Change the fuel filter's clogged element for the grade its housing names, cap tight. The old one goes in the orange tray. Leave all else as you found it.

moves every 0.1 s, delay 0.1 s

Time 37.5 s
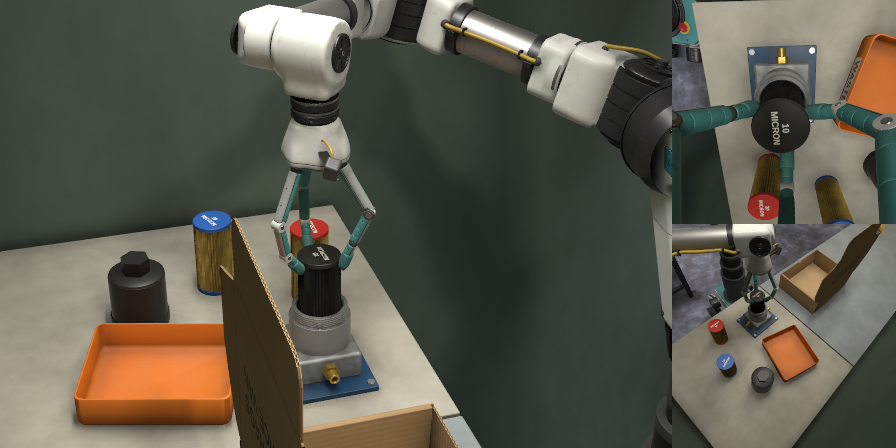C530 R494687556500600500404500526049t500467699i523516699m475518699e527629637

R503446498
R503458499
R503470498500500500500
hold
R501506499
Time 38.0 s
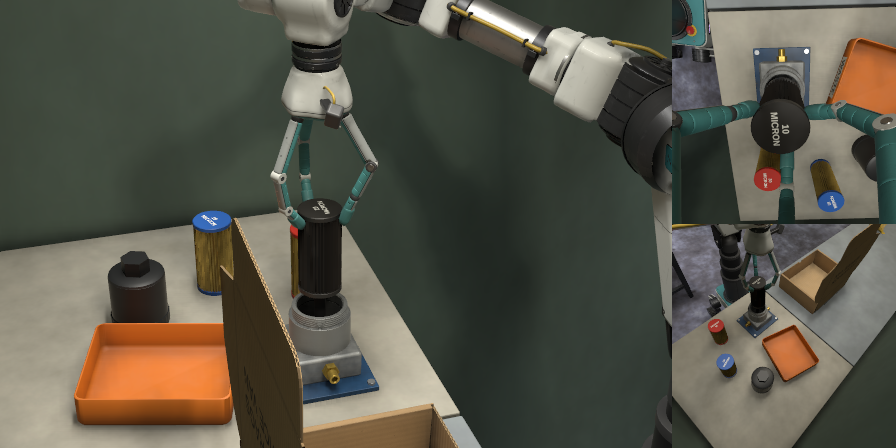C530 R495671555500600499404500526049t500467698i523516699m475518699e528621635

hold
hold
hold
hold
hold
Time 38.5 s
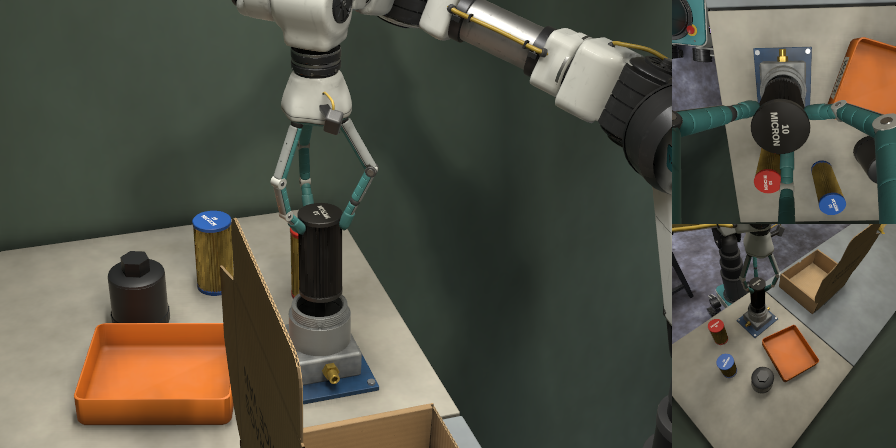C530 R494673555500600500404500526049t500467698i523516699m475518699e527622635

R501500500
hold
hold
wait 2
R500492499
R497486498
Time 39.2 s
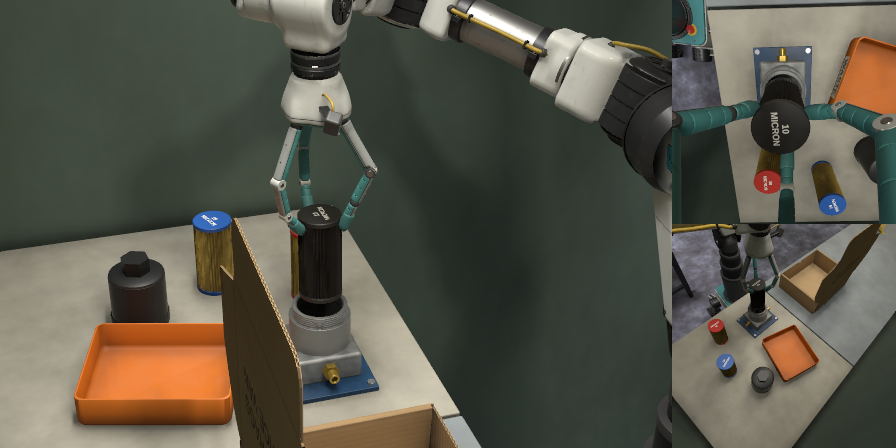C530 R494674556500600500404500526049t500467698i523516699m475518699e527622635

R485485496
R470491493
R454502491
R442511489e484503473
R437517488
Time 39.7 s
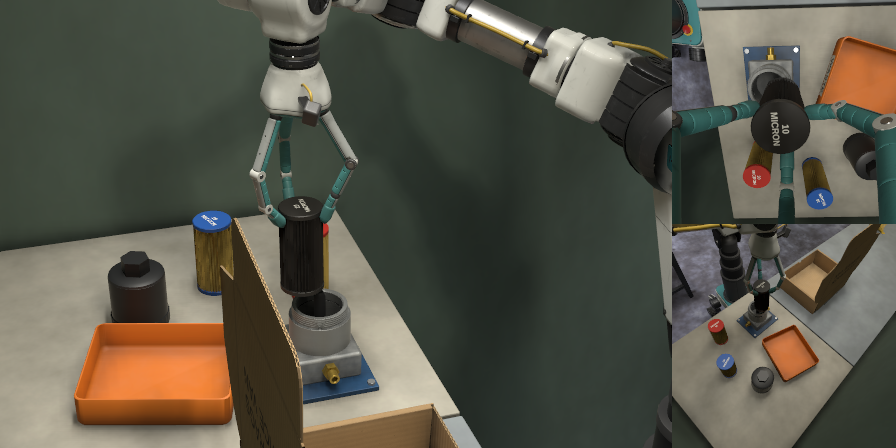C530 R486671554501600500404501526049t500467698i523516699m475518699e525621630

R435520488
R435523488
R436525489
R439528489
R444532490
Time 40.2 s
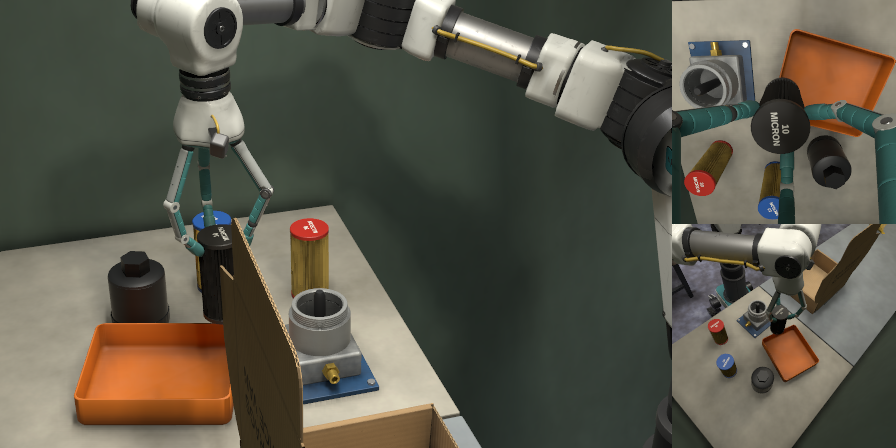C530 R460679550501600500404501526049t500467698i523516699m475518699e517624615

R459538492
R475544495
R489543498
R497537499
R501528499
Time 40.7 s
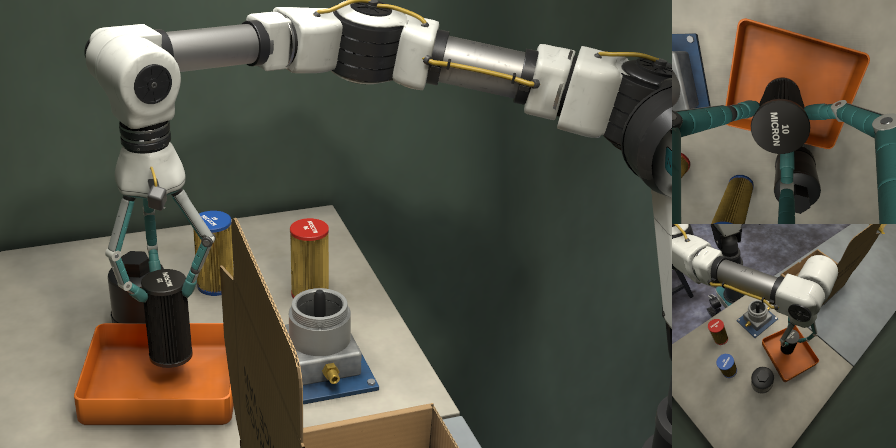C530 R444695547501600500404501526049t500467698i523516699m475518699e512632604

R502520499
hold
hold
hold
Rt500521495i477485492m524483492
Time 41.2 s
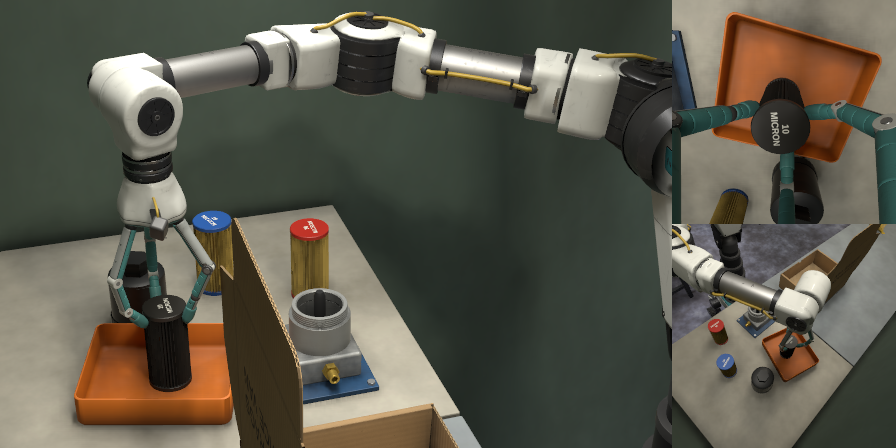C530 R443703547500600500404500526049t500467698i523516699m475518699e512636605

Rt500507499i492495498m508494498
Rt500499500i501500500m499500500
Rt500499500i501501500m499501500
Rt500499500i501501500m499501500
R501498499t500499500i501501500m498501500
R501491499t500495500i506503500m494502500
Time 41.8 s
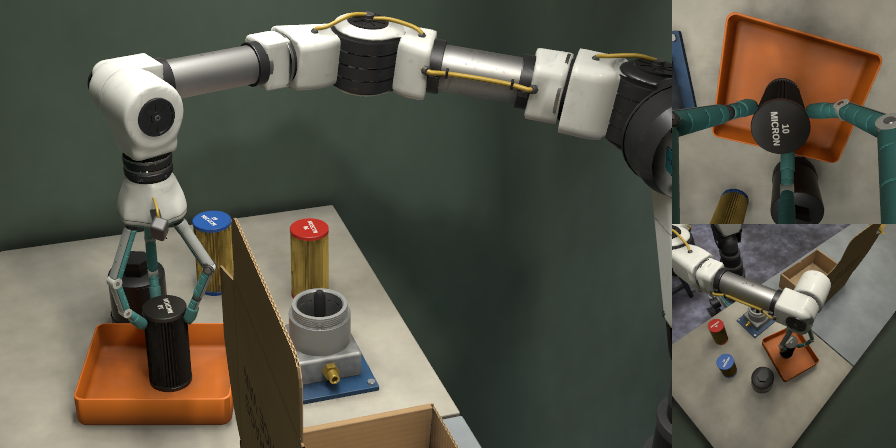C530 R443703547500600500404500526054t500464699i525517699m473520699e512636605

R501483500t500487500i514506500m488504500
R502473505i514506500m488504500
R504467513t500495500
R507470530m497500500
R510477547t500503501i498498501m502498501
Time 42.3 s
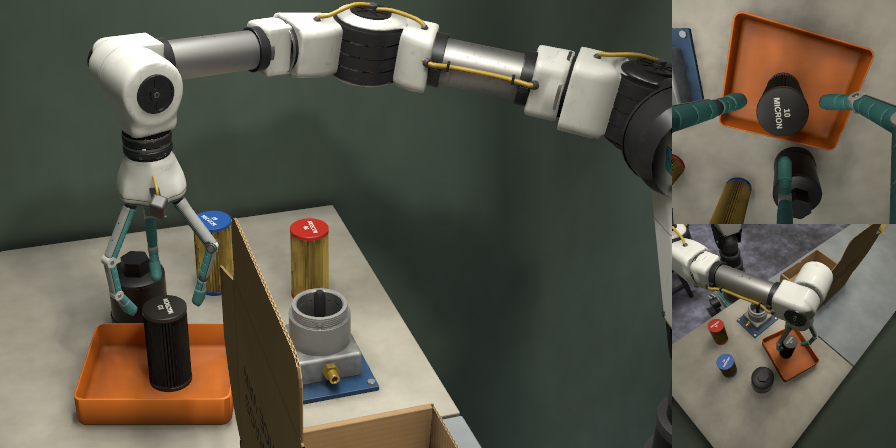C530 R444694551500600500404500526082t500452699i540524699m460524699e513632608

R512484560i496497500m503497500e518493548
R513490568t500512499i485491498m515491498
R514493570t500501500i499499500m501499500
R514496571t500499500
R514497571i507504501m493504501
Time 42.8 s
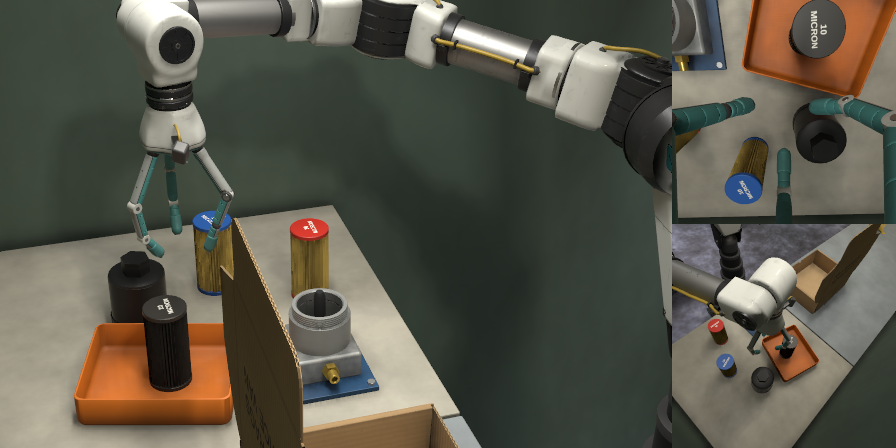C530 R448690575500600500404500526066t500458699i533519699m467519699e519630624

R514498571
R514501568
R513505563
R510509548
R507511531
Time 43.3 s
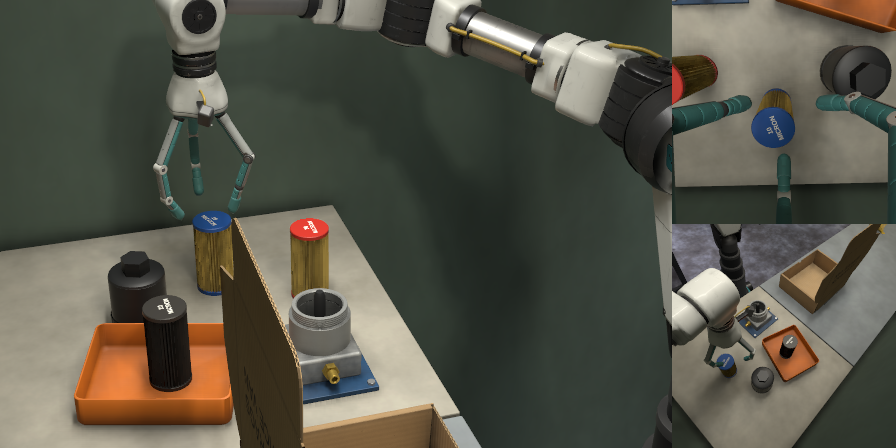C530 R453691602500600499404500526074t500456699i538521699m463522699e530632642

R505509515
R503505506
hold
hold
hold
R501498499
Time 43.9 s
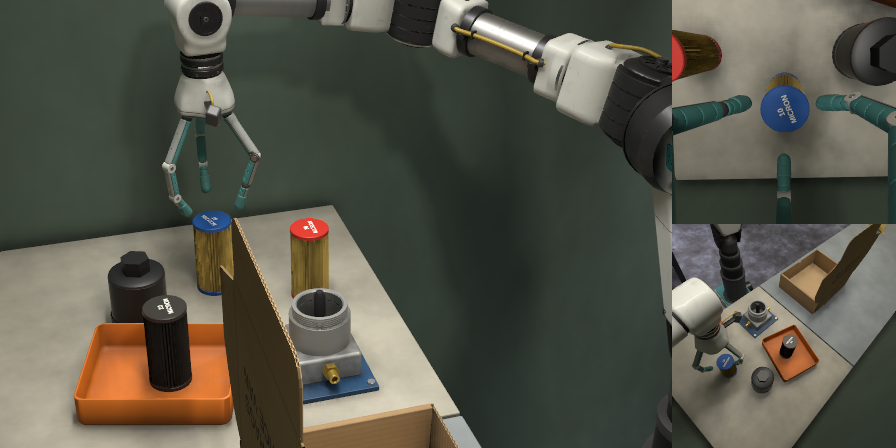C530 R454695608500600500404500526074t500456699i538521699m463522699e534634647

hold
R501497499
hold
R501497499
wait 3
R501504497
R501511496
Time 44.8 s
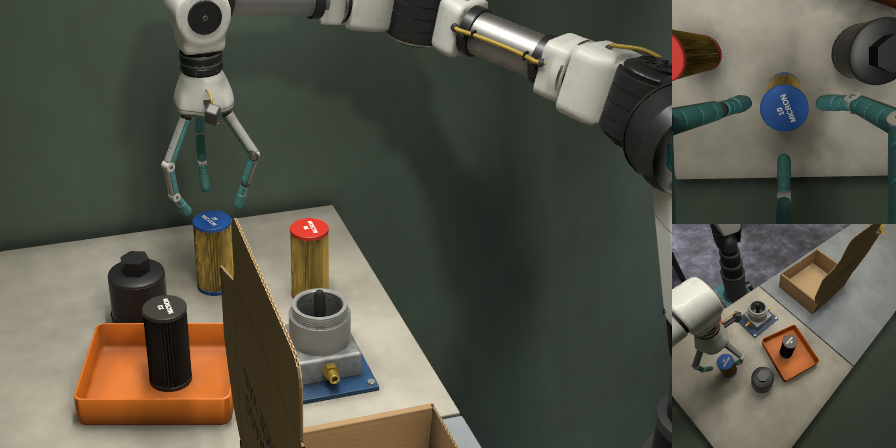C530 R454694608500600500404500526074t500456699i538521699m463522699e534634647

R500522496
R500530497
R501528498
R501521498
R502512499
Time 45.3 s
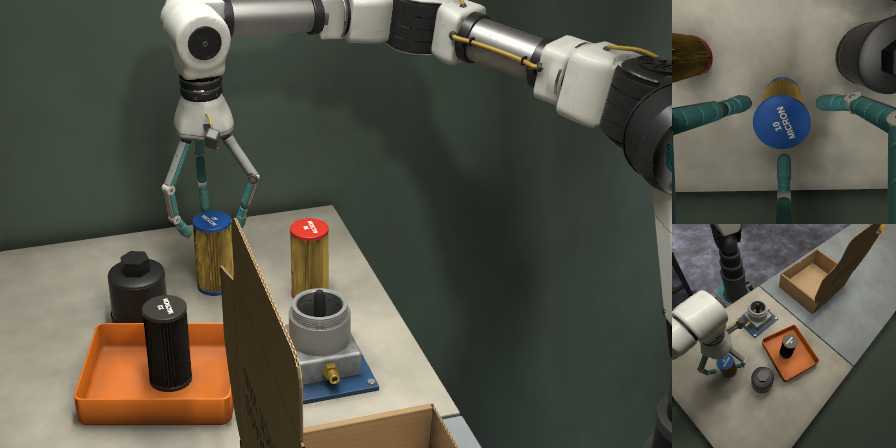C530 R453704607500600500404500526074t500456699i538521699m463522699e533637647

R502506499t500503500i498499500m502499500
R502503499t500505500i496498500m504498500
R501502499t500505500i496498500m504497500e499499499
Rt500505500i496498500m504497500
R501499499t500505500i496498500m504498500
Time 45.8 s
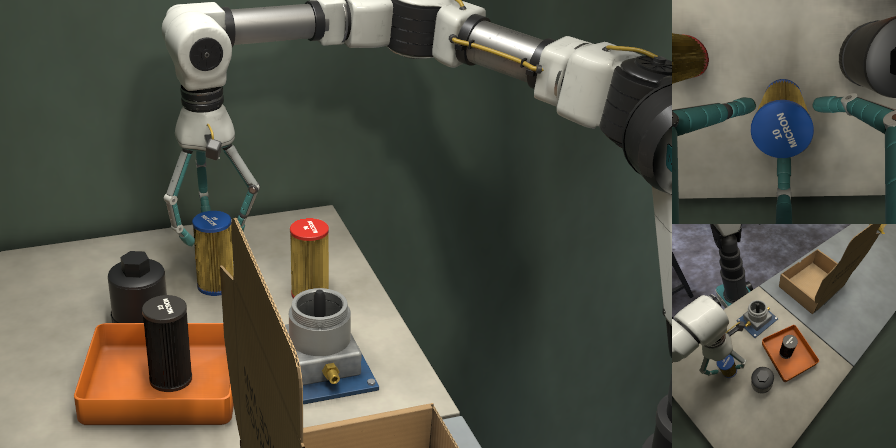C530 R454707607500600500404500526065t500461699i534520699m466519699e534638647

Rt500505500i496498500m504498500
Rt500505500i496498500m504498500
Rt500505500i496497500m504498500
Rt500505500i496497500m504497500
Rt500501500i498499500m502499500
Rt500511497i486492496m514491496
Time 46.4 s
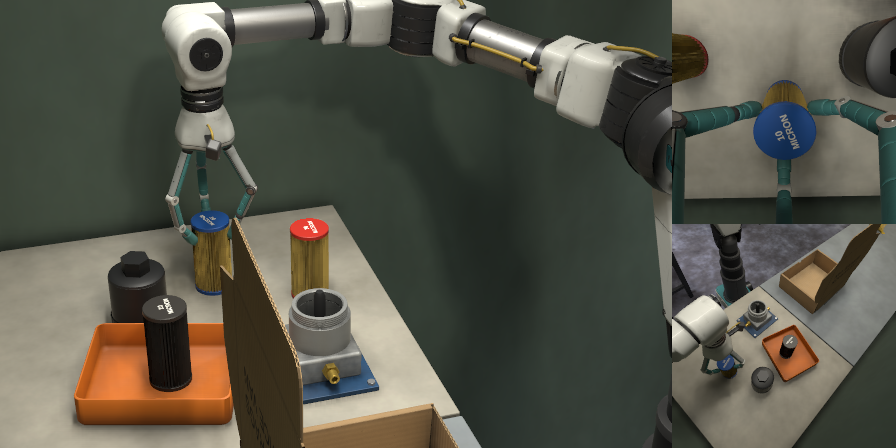C530 R454707607500600500404500526053t500468700i529517700m471517700e534638647

Rt500522494i473484491m527484491
Rt500528491i465480486m536479486
R502494499
R502487499i466479487
R501474499
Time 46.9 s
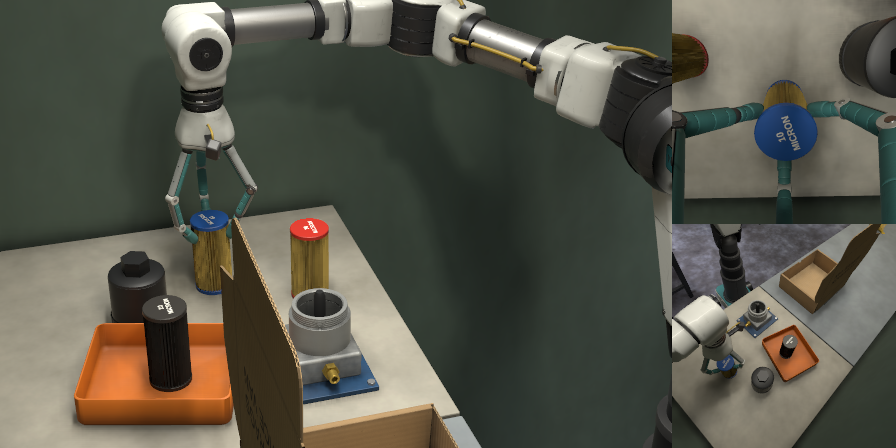C530 R454706607500600500404500526049t500471698i527517699m472517699e534638647

R501460499
R506452492
R516452481
R527457467
R536463456
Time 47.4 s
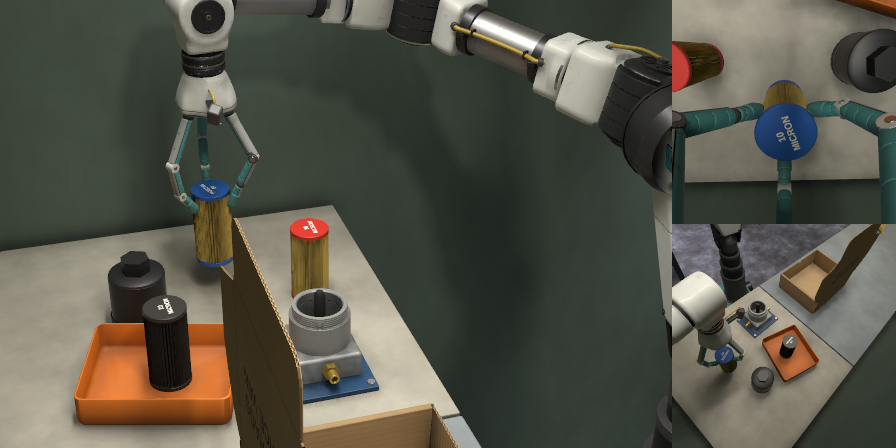C530 R456691604500600500404500526049t500471698i527517699m472517699e534633647

R541468450
R544472446e499487497
R545474445
R546476444
R546476445
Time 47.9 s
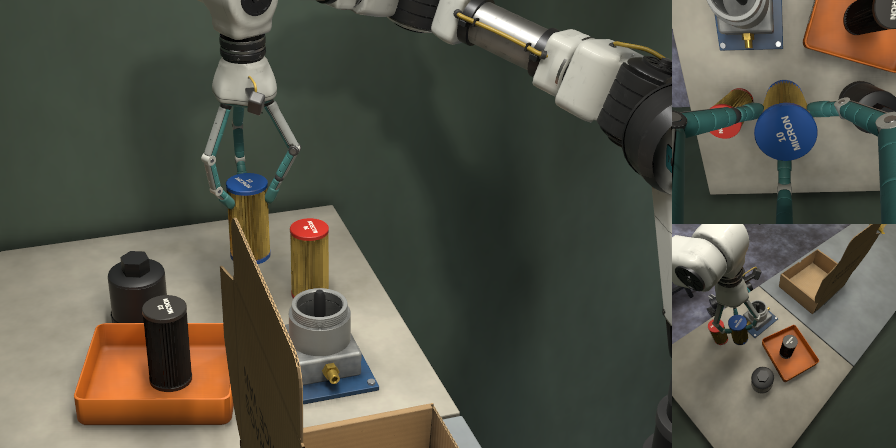C530 R474678582500600500404500526049t500471698i527517699m472517699e533626645

R546476445
R545478445
R544482446e490486481
R538490454
R529499466
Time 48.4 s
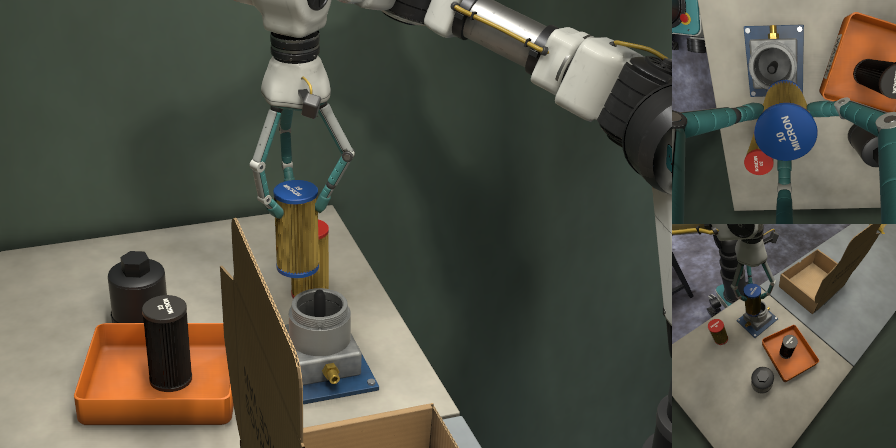C530 R489671562500600500404500526049t500471698i527517699m473517699e530622639

R518504479
hold
hold
hold
hold
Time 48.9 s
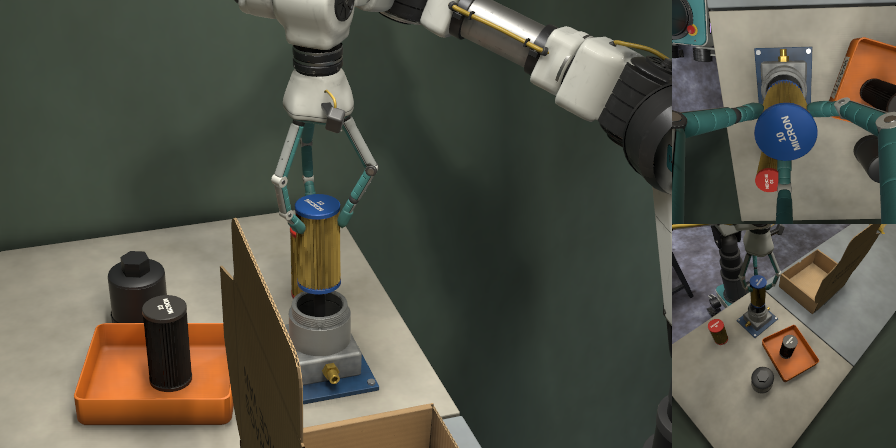C530 R495672555500600500404500526049t500471698i527517699m472517699e528620635

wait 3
R502499499
hold
hold
R502504499t500525493m536480486
R502510499
R502515499
R502519499
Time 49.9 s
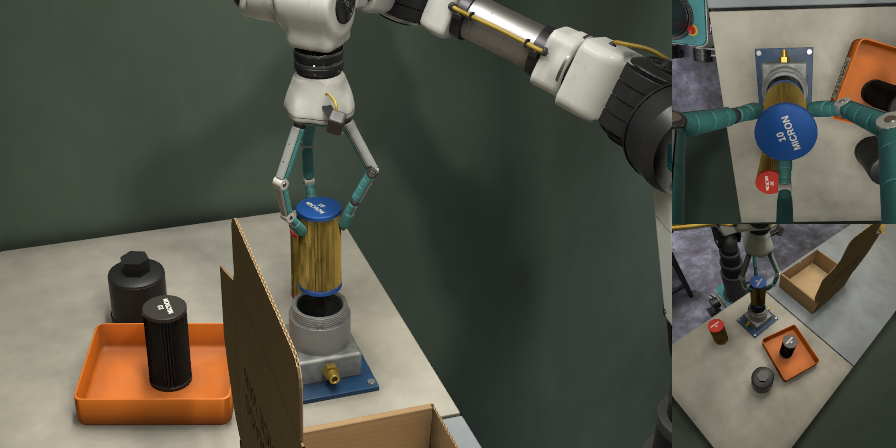C530 R495674555500600500403500526049t500471698i527516699m473517699e528621635

R501523499
R501526499
R502528499
R501530499
R501523500i465481487m534479487
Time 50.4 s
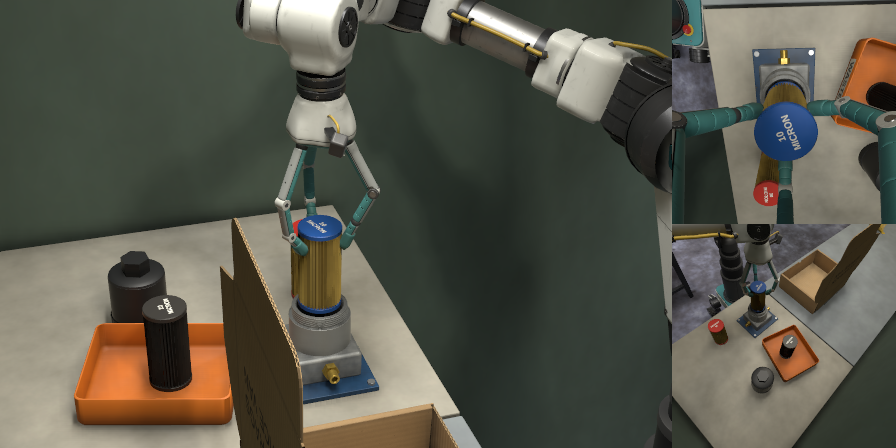C530 R496681555500600500404500526049t500471698i528516699m474517698e527625636

hold
Rt500523494m533477488
hold
hold
R501505499
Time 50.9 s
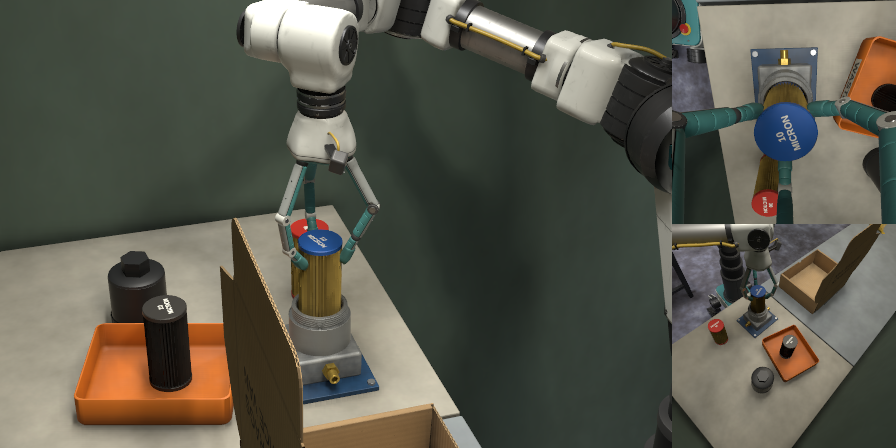C530 R496686555500600500404500526049t500471698i527516699m473516699e527627637

R501508499t500535488i453473479m546472479
R501513499t500537486i451472476m549471476
R501519499t500538486i450471476
R502524499t500536487i450470475m549469476
R503525499
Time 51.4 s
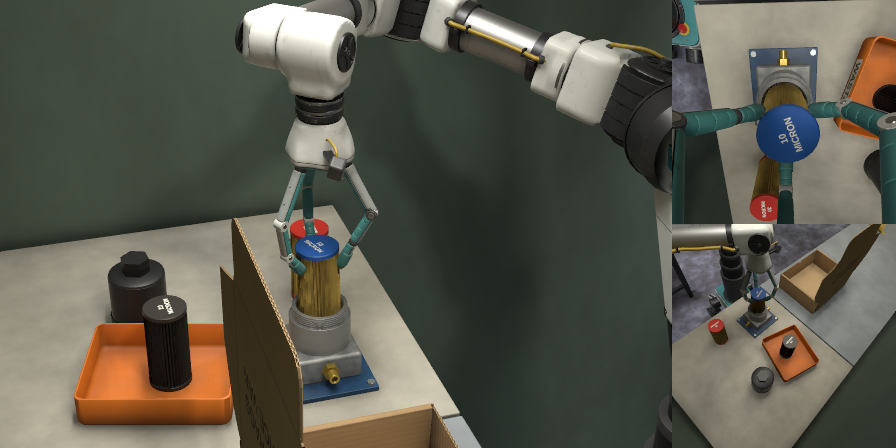C530 R495689555500600500404500526048t500473697i527518699m473518698e527628637

R503525499e501508504
R503523499
R503521499
R503518499
Rt500537486i451469476m549469476
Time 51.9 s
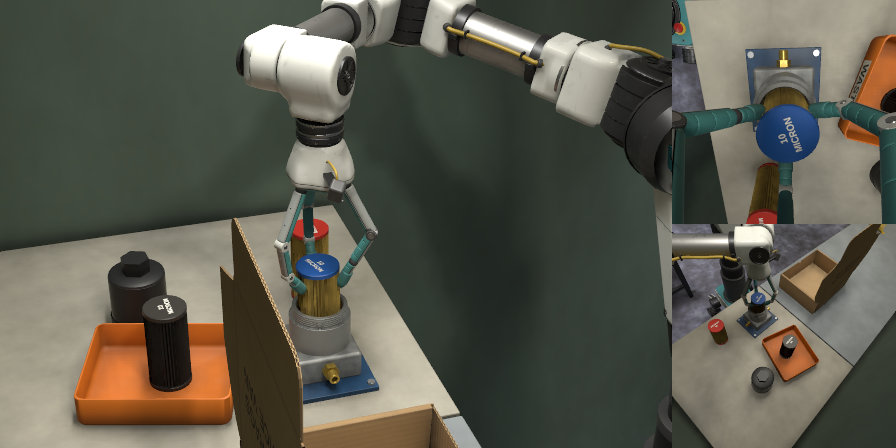C530 R495695555500600500404500526048t500473697i527518698m473518698e527630638

hold
hold
R501506500t500528491i462476485m539476485
R501500500t500510498i487492497m514492497
R501499500t500499500i500500501m500500501
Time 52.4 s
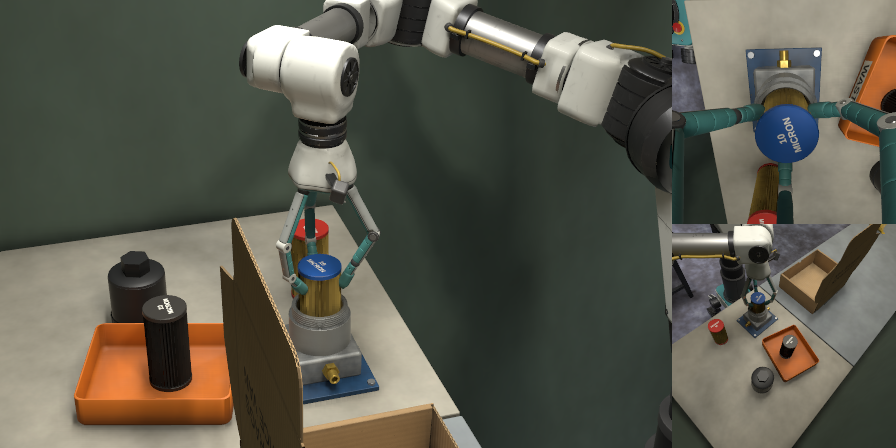C530 R496696555499600500404499526049t500472697i527518698m472518698e527630638

Rt500499500i501501500m499501500
R501500499t500499500i501501500m499501500
R501498499t500499500i501501500m499501500
R501492499t500494500i504502500m495502500
R501484499t500485501i510504500m490505500
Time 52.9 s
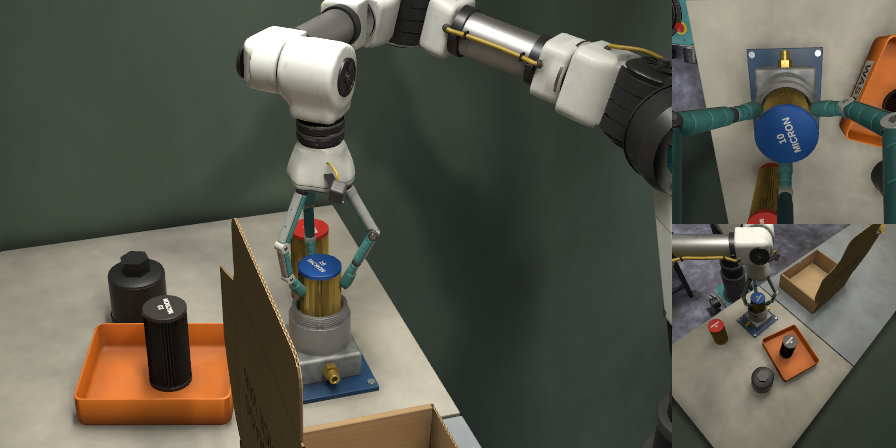C530 R496696555500600500404500526055t500469697i529519699m470519699e527630638

R501472499t500481502i514506501m486507501
R498463500t500483502i514507501m486507501
R486466506500501500500m492504500
R472474512t500496500
R457487519500502500500m499500500
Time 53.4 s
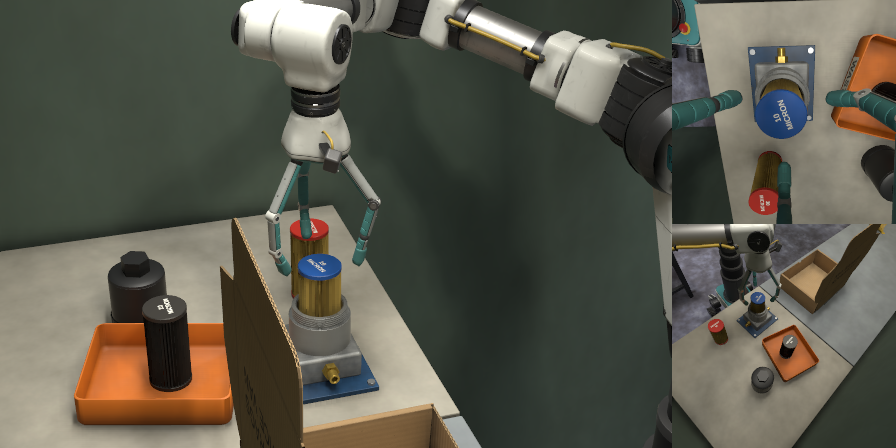C530 R493685556500600500404500527096t500446700i547528700m453528700e527627637

R446495523e497500496
R440502526500502500500e496501494
R437505527501502501500e493502490
R437507528501502501500
R437508527501502501500
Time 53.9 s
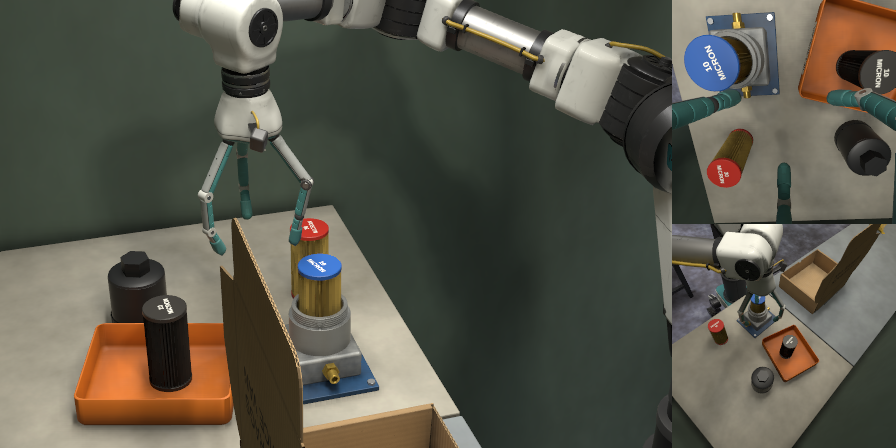C530 R471684566501600500404501529097t500445699i547528700m452528700e526626635

R437508527500503501500
R438508527
R438510528
R439514527501502501500
R445521524
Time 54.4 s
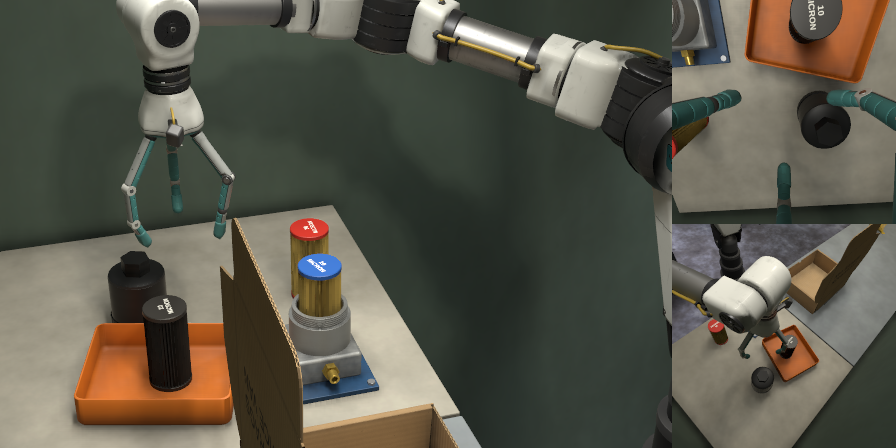C530 R445688577501600499405502532097t500445699i547528700m452528700e520628625

R454528520
R469529514501500502500
R482525508
R493515503
hold
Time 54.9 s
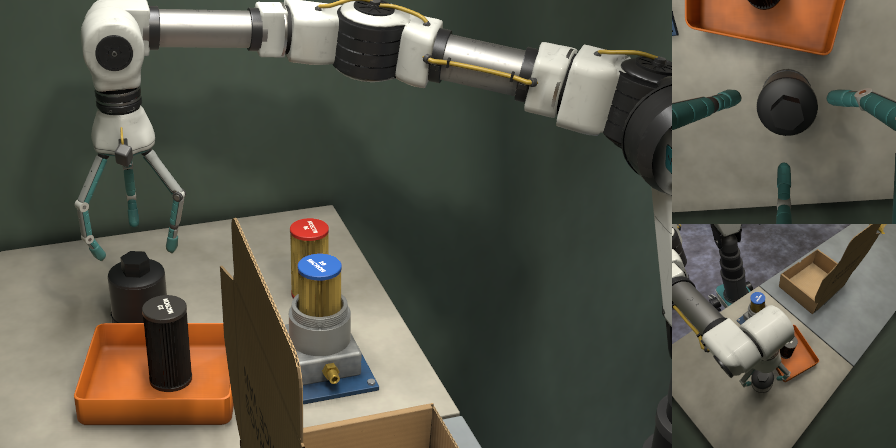C530 R429698584501600500406501533097t500445699i547528700m452528700e514633612

hold
hold
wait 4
R503498499
hold
hold
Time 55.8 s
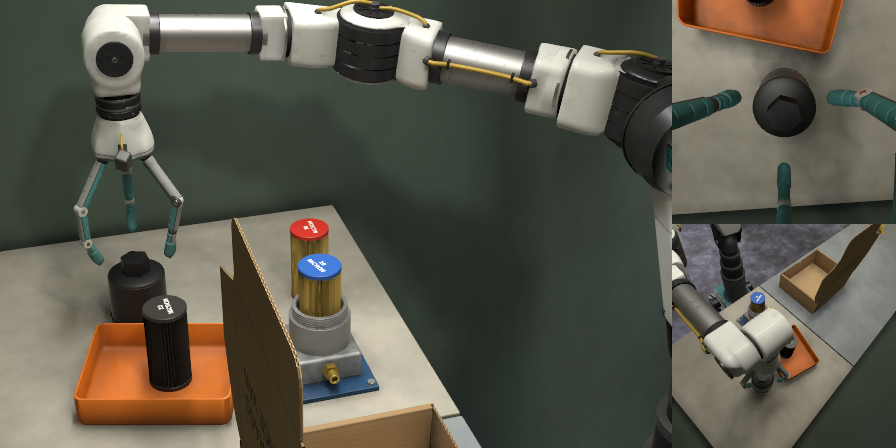C530 R429699584500600500406500533097t500445699i547528700m452528700e514634612

hold
hold
R500506500t500502500i498498500m503498500
R499515501t500510499i488493499m512493499
R499529500t500503500i497498500m503498500
R500539500t500498500i503501500m497501500
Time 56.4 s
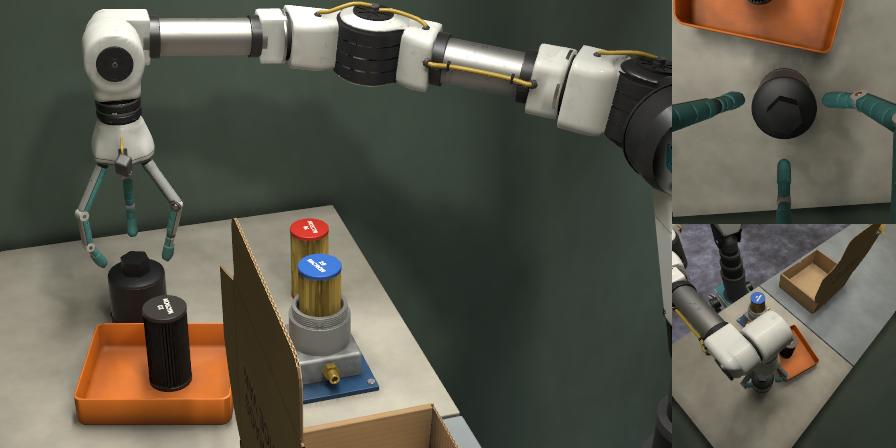C530 R428702585500600500406500533082t500451699i540524699m459523699e514635612

R501537500i506503500m494503500
R502527500
R502516499
R502508499t500503500i497499500m503499500
R502504499t500505500i496498500m505498500
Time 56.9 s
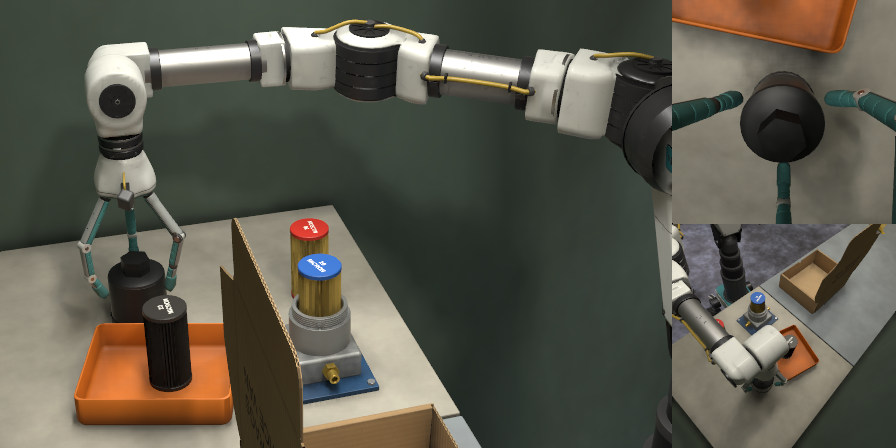C530 R428714585500600500406500533093t500447699i546526699m454526699e514641613

R502502499t500505500i496497500
Rt500505500i496497500m504497500
Rt500505500i496497500m504497500
Rt500500501i496498500m504497500
Rt500499500i499500500m504498500
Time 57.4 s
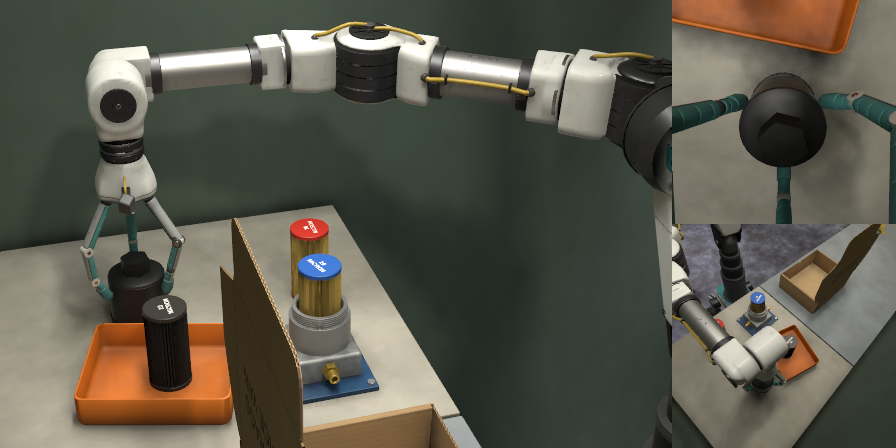C530 R428715585500600500406500533079t500454699i540523700m461522699e514642613

Rt500506499i493496499m507496499
Rt500521496i476486495m523487495
Rt500533493i461477489m538478489
Rt500535492i457475486m543475486
Ri457474486
hold
R501494500
R501487500
R502473499
R503456498
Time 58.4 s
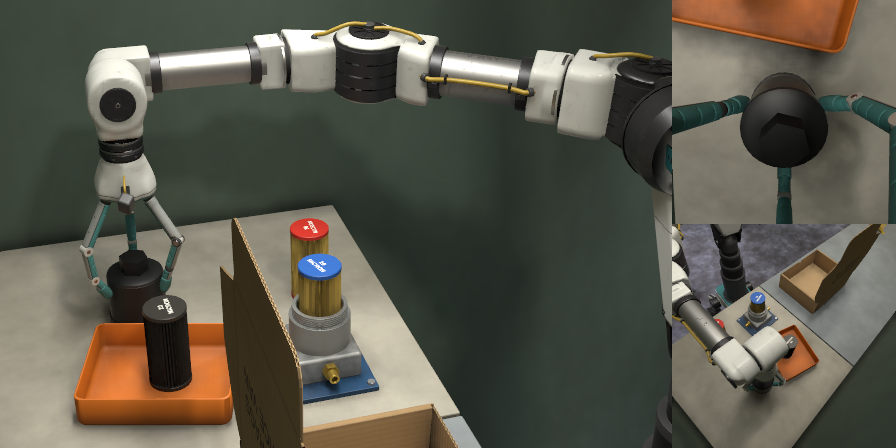C530 R428715585500600500406500533074t500456698i538523699m464522699e514642613

R507441496500499500500
R514433493500497500500
R526434489500493500500
R538440484500488500500
R549449480500484500500
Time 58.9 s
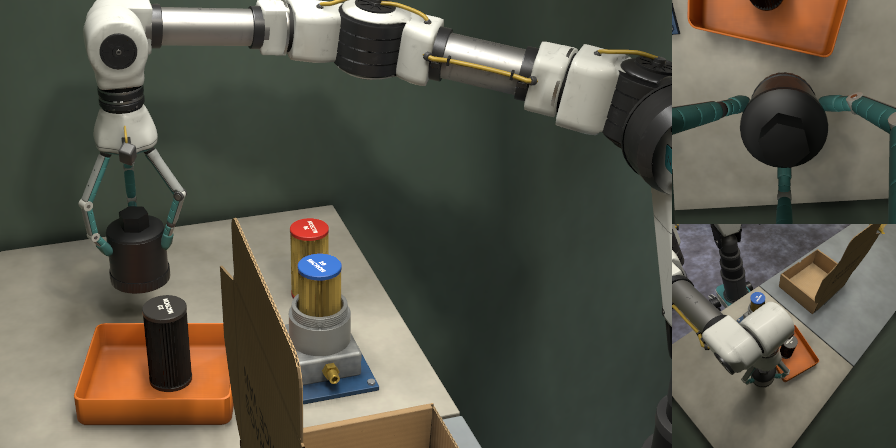C530 R432692583500600500404500529074t500456698i538523699m464522699e516630617

R557460475500481500500e518482532
R563469473500479499500
R566474471500478499500
R567477471500478499500
R567479471500478499500i457473486m543476486
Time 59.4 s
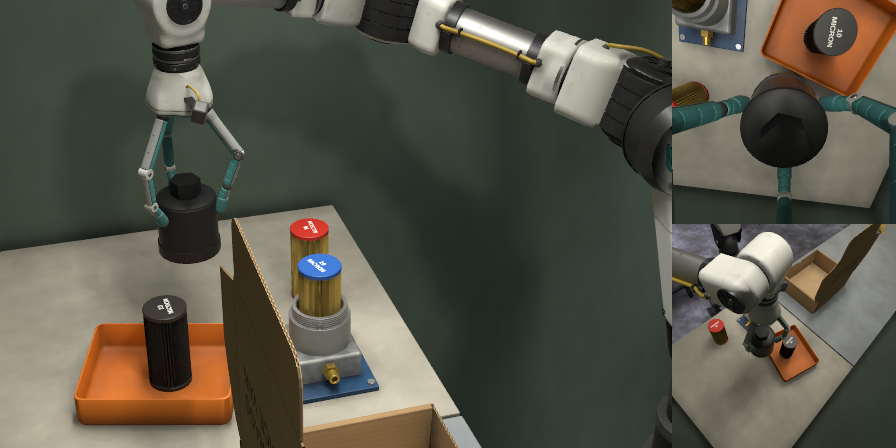C530 R452678574499600500400499505074t500456698i538523699m464522699e522624627

R567479471500478499500
R568480471500479499500
R566482471500482499500e508494510
R565486472500487499500e507492507
R555492476500492499500
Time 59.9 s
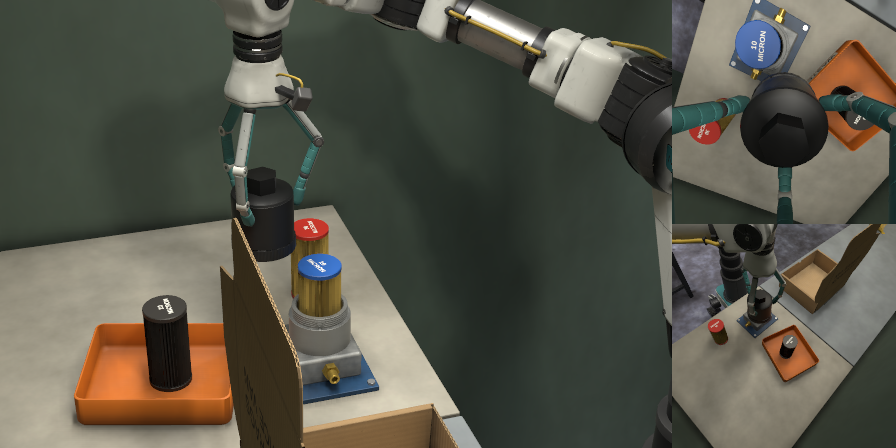C530 R479671563499600500403499475074t500456698i538523699m464522699e527622634

R541501482
R525505488
R513504494
hold
hold
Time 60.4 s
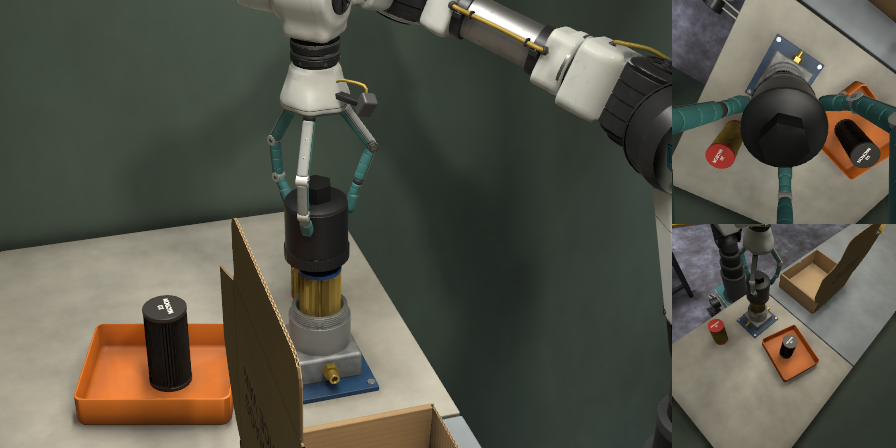C530 R494671556500600501405500469074t500456698i538523699m464522699e528620635

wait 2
Rt500533493i456474485
R501499499
R502505499
R502513498
R502525498
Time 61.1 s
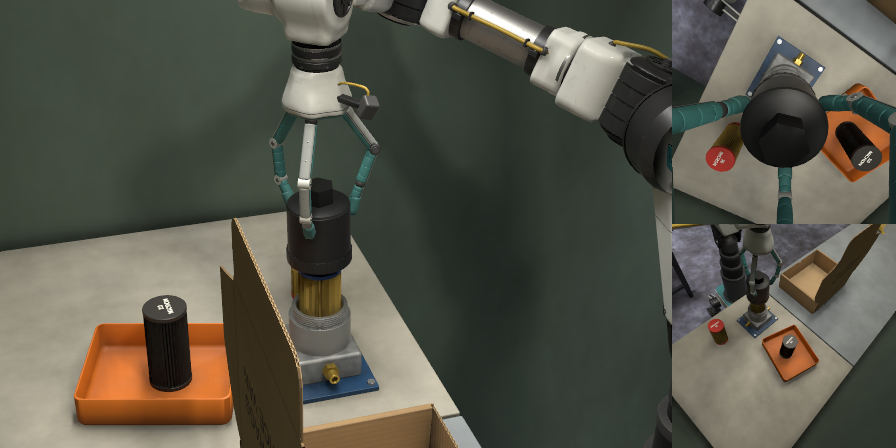C530 R495672556500600500405500469074t500456698i538523699m464522699e528621635

R501534498
R501537499
R502535499
R502527500
R502520499
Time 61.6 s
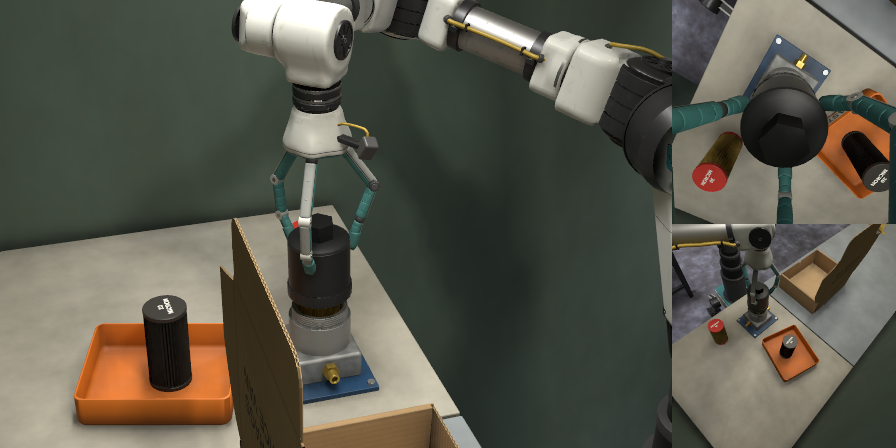C530 R495686556500600500405500469074t500456698i538523699m464522699e527627636

R501514499
R502511499
R501507499
hold
hold
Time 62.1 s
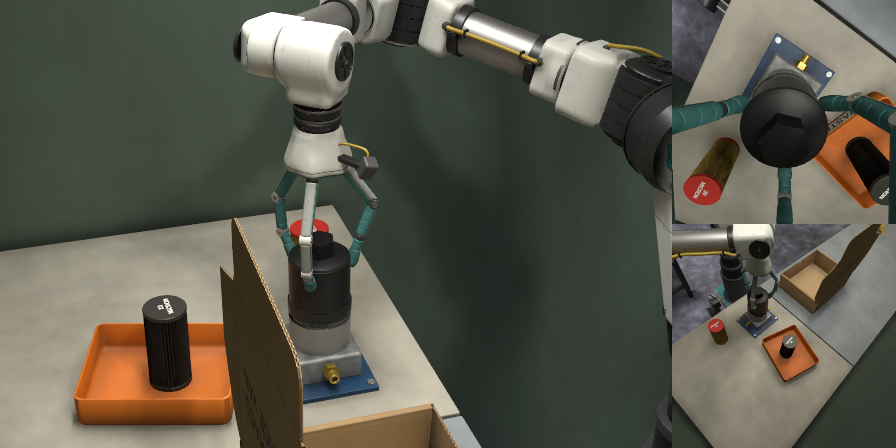C530 R495691556500600500405500469074t500456698i538523699m464522699e527630637

hold
R501501499500509500500t500543488i445468477m554469477e502500503
R501501499500520500500t500546487i442466475m557467475
R501501498500539500500m557467474
R501501498500555499500i441465474m558467474e502496502
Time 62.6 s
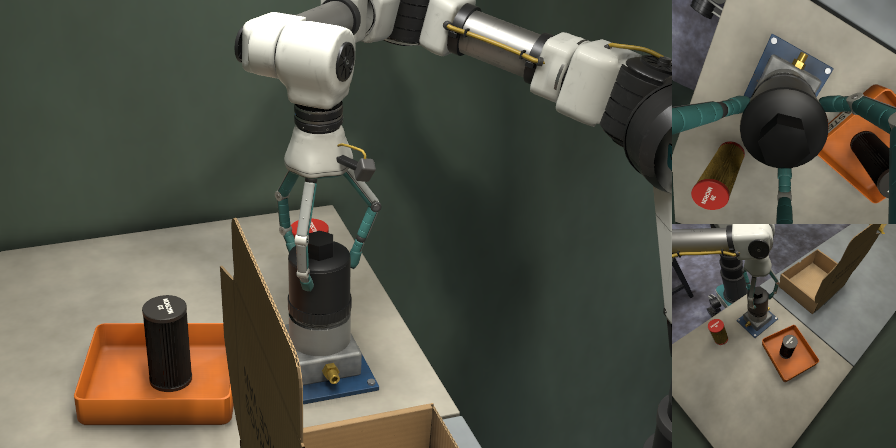C530 R495691556500600500402500480074t500457698i537523699m464522699e527630637

R501501498500566499500
R501501498500571500500
R501500498500573500500e503496503
R501500498500574500500
R501500498500575500500e503493502
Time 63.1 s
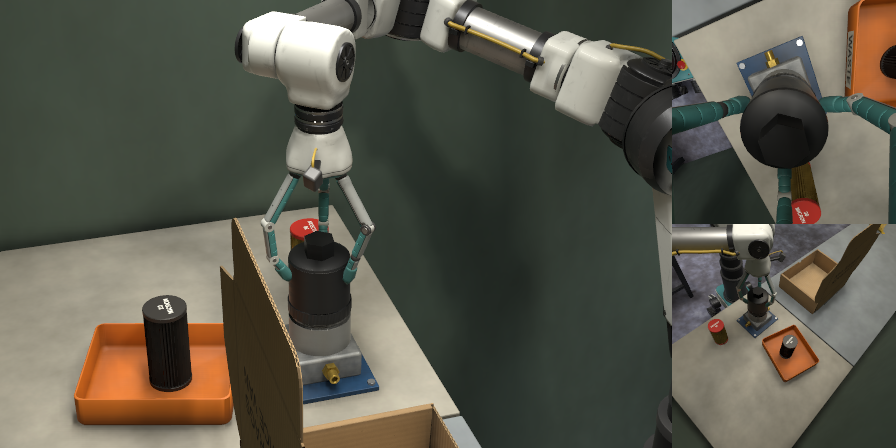C530 R495691556500600500424500565074t500457698i537524699m464522699e527628637

R500500498500575500500
R500500499500575500500
R500500499500574500500e504494503
R500500499500574500500
R500500499500574500500
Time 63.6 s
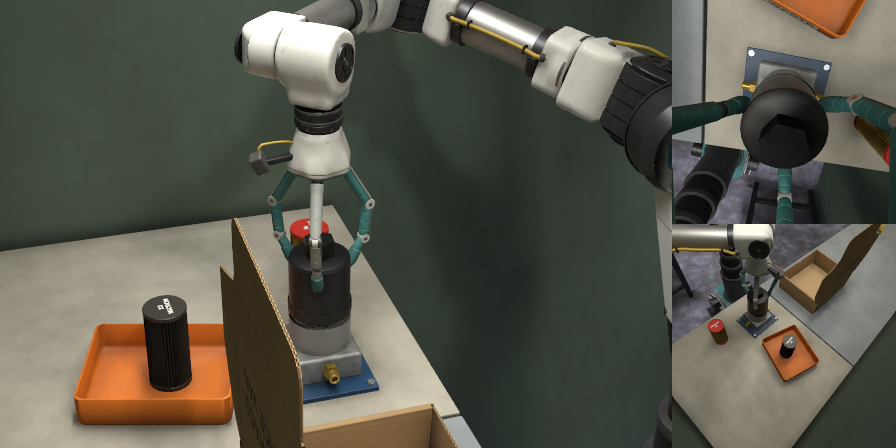C530 R495691555500600500516500599074t500457698i537524699m464522699e528625637

R500500499500574500500
R500500499500574500500e504494504
R500499499500574500500
R501499499500574501500
R501499499500574501500
